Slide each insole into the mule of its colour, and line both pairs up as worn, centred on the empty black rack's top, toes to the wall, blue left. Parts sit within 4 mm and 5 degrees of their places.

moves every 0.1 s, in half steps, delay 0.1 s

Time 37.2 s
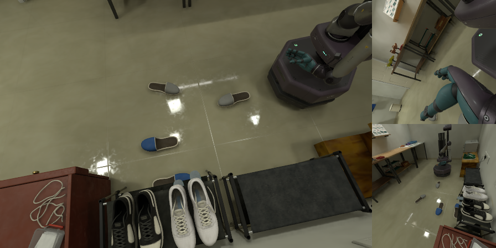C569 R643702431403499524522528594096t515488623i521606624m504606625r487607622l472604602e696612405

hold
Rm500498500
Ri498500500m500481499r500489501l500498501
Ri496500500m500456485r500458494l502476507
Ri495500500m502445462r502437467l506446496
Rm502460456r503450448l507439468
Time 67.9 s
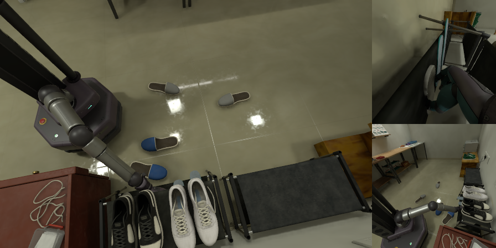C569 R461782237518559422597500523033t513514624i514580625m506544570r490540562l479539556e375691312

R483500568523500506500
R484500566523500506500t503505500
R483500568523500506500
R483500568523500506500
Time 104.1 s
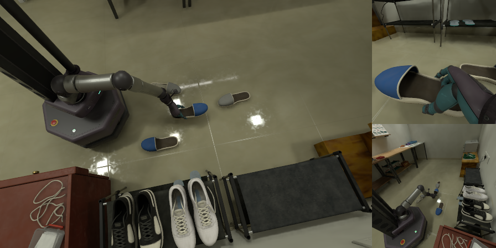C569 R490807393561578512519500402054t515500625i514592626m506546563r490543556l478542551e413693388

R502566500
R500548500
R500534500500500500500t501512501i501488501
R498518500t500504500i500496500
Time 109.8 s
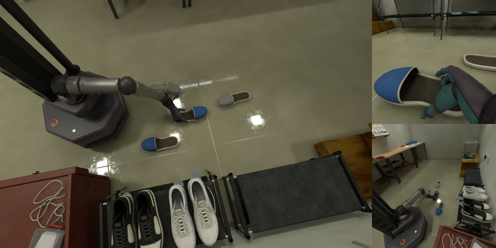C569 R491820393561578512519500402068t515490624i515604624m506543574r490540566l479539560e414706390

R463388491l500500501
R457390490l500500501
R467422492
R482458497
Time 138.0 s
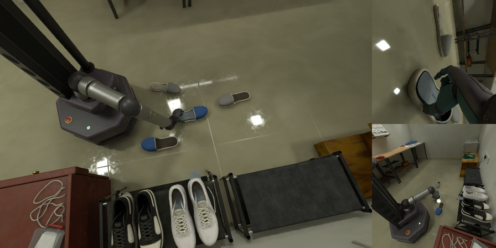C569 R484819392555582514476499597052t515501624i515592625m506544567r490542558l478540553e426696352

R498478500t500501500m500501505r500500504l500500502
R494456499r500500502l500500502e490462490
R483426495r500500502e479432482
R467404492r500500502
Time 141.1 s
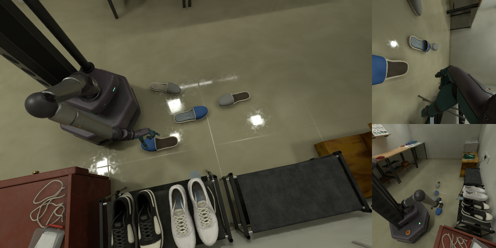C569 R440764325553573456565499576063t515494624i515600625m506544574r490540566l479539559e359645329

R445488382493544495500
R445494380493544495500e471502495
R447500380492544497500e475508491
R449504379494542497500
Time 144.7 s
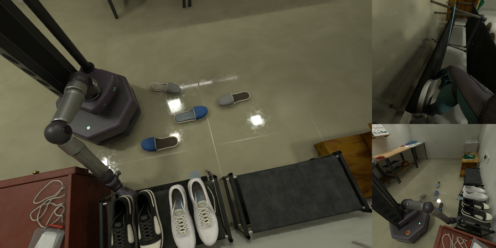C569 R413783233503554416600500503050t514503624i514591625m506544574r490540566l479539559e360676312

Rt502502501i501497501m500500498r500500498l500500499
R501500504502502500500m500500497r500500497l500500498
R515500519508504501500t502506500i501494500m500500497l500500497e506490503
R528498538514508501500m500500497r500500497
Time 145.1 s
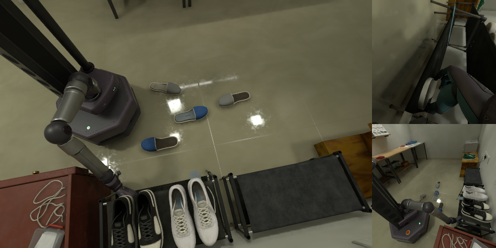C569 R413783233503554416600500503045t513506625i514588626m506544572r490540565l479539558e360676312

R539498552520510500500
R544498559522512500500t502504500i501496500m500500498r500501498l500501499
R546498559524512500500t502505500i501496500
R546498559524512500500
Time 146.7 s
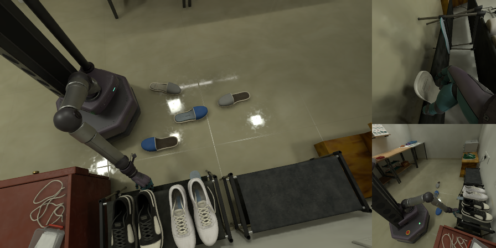C569 R431782258491579439599500486059t514496625i513597625m506544571r490541563l478540557e376663321

Ri503504499r500500502
Ri502499500l500500501
Ri501497501
Ri501497501
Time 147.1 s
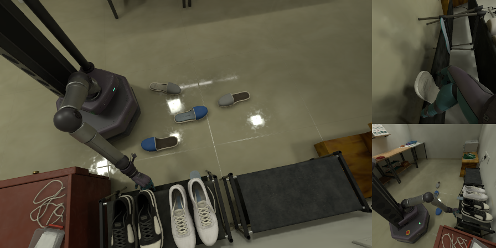C569 R431782258491579439599500486067t514493624i516606623m506544574r490540566l479539559e376663321

Ri501497501
hold
Ri500498501
Ri500498501
hold
Ri500497501
Ri500496501
hold
Ri501496501
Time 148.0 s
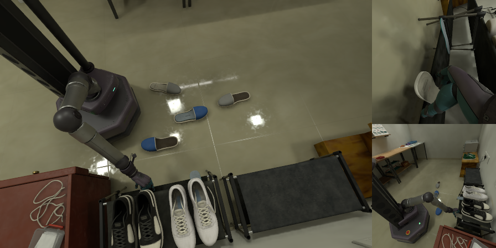C569 R431782258491579439599500486065t515493624i515602625m506544574r490540566l479539559e376663321

Ri501496501
Ri501495501
R498500502500498500500t500506500i501491500
R495500507502492500500t501511500i501493500
R493500517506482501500t501505500i501494500
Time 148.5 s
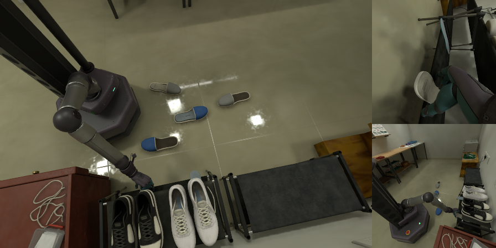C569 R431782258492579439599500487058t515497625i514597625m506544574r490540566l479539559e376663321

R492498523508476499500t500504500i501494501
R491498527506476499500t499503500i501492501
R492502521504482499500t500508500i502489501m500500498r500500498l500500498
R497508516t501513500i502485500m500500497r500500497
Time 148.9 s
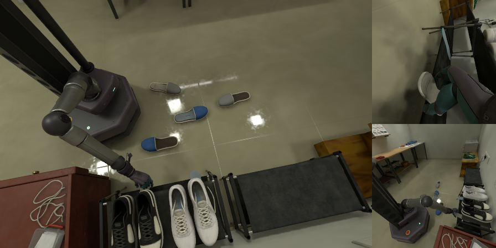C569 R430782261500581441600499499048t515504625i514590625m506544574r490540566l479539559e365664317

Rt500499500i500502500m500500501r500500501l500500501
hold
Rt499493500i499508500r500500502
Rt500510500i500490500
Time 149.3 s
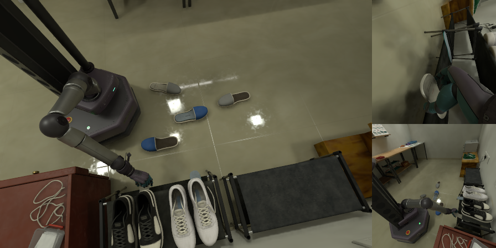C569 R430783263501581442600499502046t515505625i515589626m506544574r490540566l478539560e362666316

Rt500511500i500489500
Ri500490500
Rt500499500i500499500
Rt500505499i501493499m500500498r500500498l501500498
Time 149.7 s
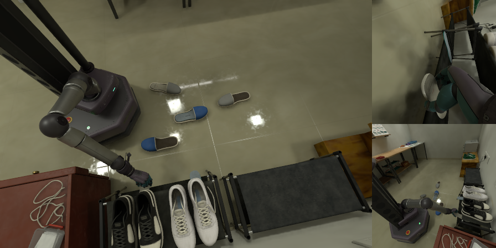C569 R430783263501581442600499502037t515511625i514582626m506544574r490540566l478539560e362666316

Rt501511499i502488499m500500497r500500497
R499496504t501514499i501487499m500500497r500500497l501500497
R498490512t501517498i501485498m500500497r500500497
R499478536m500500497r500500497l501500497
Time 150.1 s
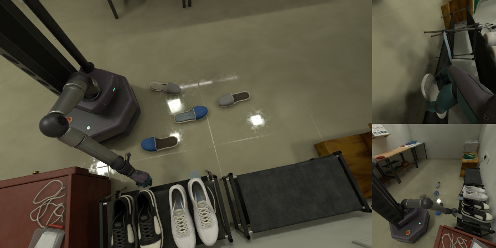C569 R430783263501581442600499502036t515511624i515581625m506544571r490540563l479539557e362665316

R499460573m500500497r500500497e521440539
R499452593t501515498m500500497r500500497l500500498
R498452589m500500497r500500497l500500498
R498458577
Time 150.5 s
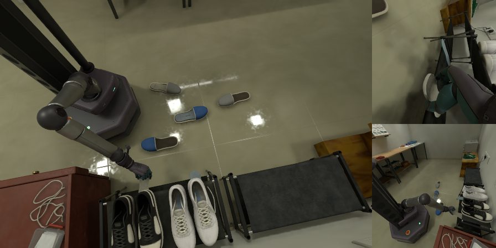C569 R430777275502581441600499502036t515511624i515581625m506544567r491540560l479539554e365657321

R497462569m500500497r500501498l500501498
R498462565
R499462563
R499460563m500501498r499501499l500501499
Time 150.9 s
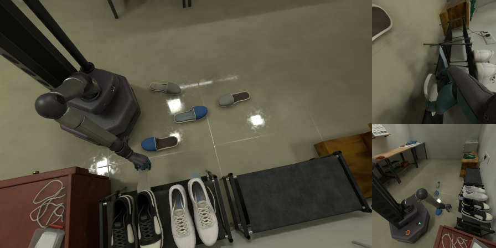C569 R430770287502581441600499502036t515511624i515581625m506544564r491541557l479540552e368648329

R499460563
R499454573
R498448589r500502499l500501499
R499452583
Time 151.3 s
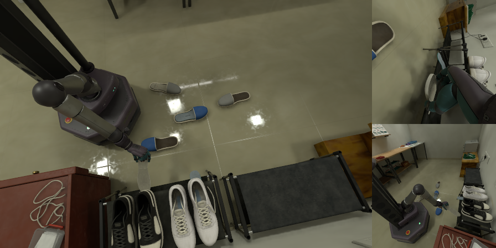C569 R430763298502581442600499502037t515511624i515581625m506545563r490541557l478541551e370639338

R498468555
hold
hold
hold
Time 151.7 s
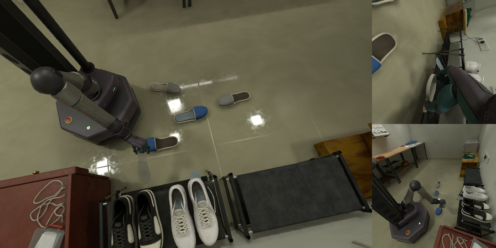C569 R429758307501581441600499502037t515511624i515581625m506545563r490543556l478542551e371633347

hold
B499502499
B494508497
B486519493
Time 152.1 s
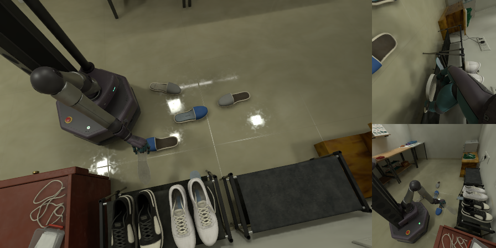C569 R429758308501581442600499501037t515511624i515581625m506545563r490543556l478542551e371633347

B478531489
B472540485
B468547483
B465551482
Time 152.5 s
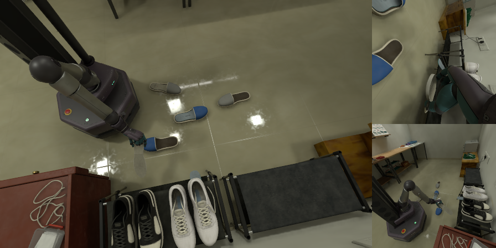C569 R422758321499581442600499498037t515511624i515581625m506545563r490543556l478542551e366632360

B464553481
B464552481
B466549481
B470543484
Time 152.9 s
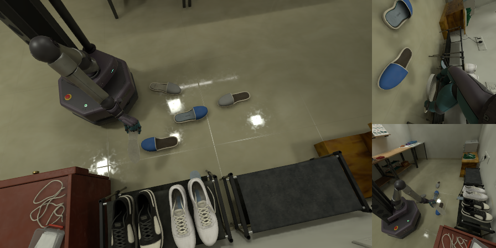C569 R411758342496581442600499492037t515511624i515581625m506545563r490543556l478542551e358633384

B475536487
B482527490
B489516494
B496507497
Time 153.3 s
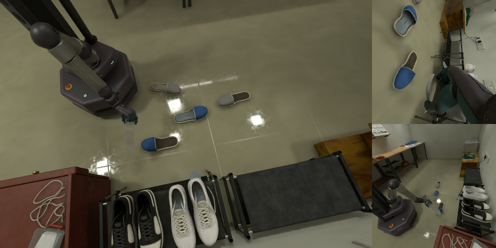C569 R405758356494581442599499489037t515511624i515581625m506545563r490543556l478542551e353633402

B497509497
B495520493
R500498502 B490535489
B487547486
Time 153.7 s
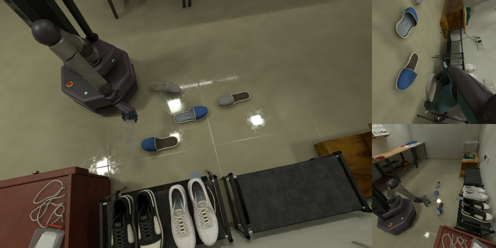C569 R405758361493581442599499487037t515511624i515581625m506545563r490543556l478542551e353633407

B485555483
B484560481
B483561481
Rt500515498 B484559482
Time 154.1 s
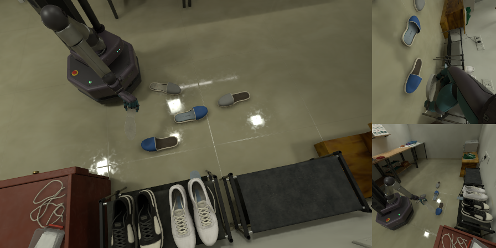C569 R405758381490581442598499482037t515511624i515581625m506545563r490543556l478542551e355633428

B486553483
B488544486
B490533489
B494521493
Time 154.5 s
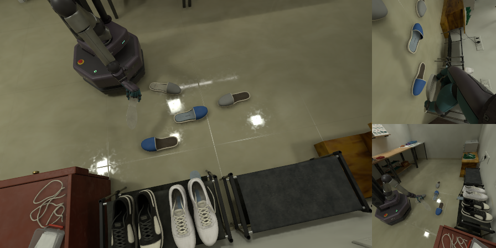C569 R407758399487581443597499478037t515511624i515581625m506545563r490543556l478542551e360633450

B498510497
B501510497
B502522493
B502539488
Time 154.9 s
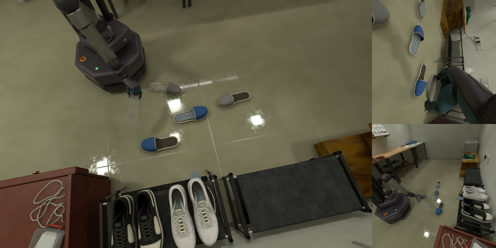C569 R408758403487581443597499476037t515511624i515581625m506545563r490543556l478542551e361633456

B503552485
B503558484
B504558483
B503552484
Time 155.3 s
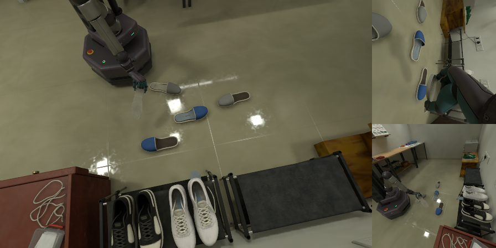C569 R417758417484581444596499472037t515511624i515581625m506545563r490543556l478542551e371633470

B503542487
B501528492
B501513496
B503508497
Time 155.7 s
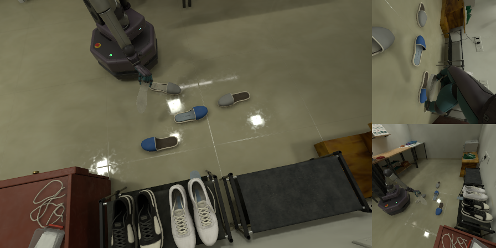C569 R424758427482581444595500469037t515511624i515581625m506545563r490543556l478542551e381633483

B507516494
B512532490
B517545486
B521553483
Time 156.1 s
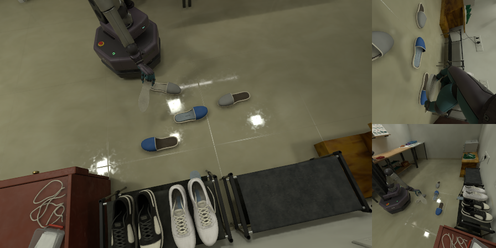C569 R429758430481581445594499467037t515511624i515581625m506545563r490543556l478542551e387633487

B522556482
B521555482
B519550484
B516540487
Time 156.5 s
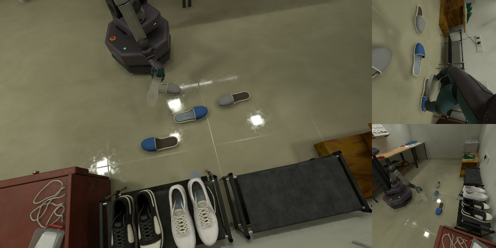C569 R446758439478581446592499462037t515511624i515581625m506545563r490543556l478542551e406633497

B511528491
B505514495
B503505498
B505506497
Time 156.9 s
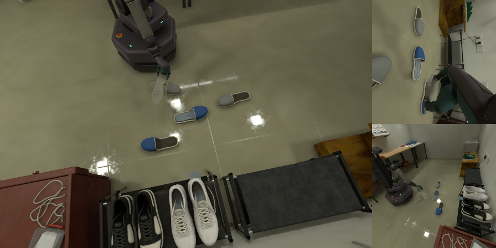C569 R453758442477581446592500460037t515511624i515581625m506545563r490543556l478542551e417633503

B511514495
B516523492
B522530489
B526536486
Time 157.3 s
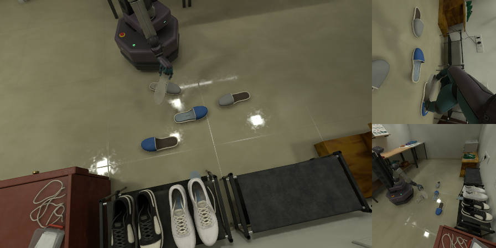C569 R459758443476581447591499458037t515511624i515581625m506545563r490543556l478542551e422633503

B530542484
B534546483
B537550481
B539553480
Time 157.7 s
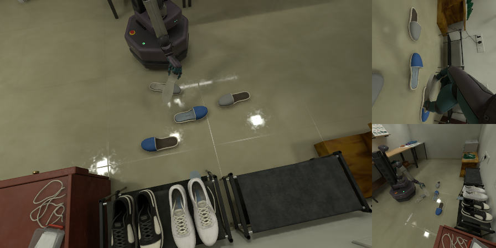C569 R475758443474581448589499454037t515511624i515581625m506545563r490543556l478542551e440633506

B541555479
B542557479
B543558478
B543558478
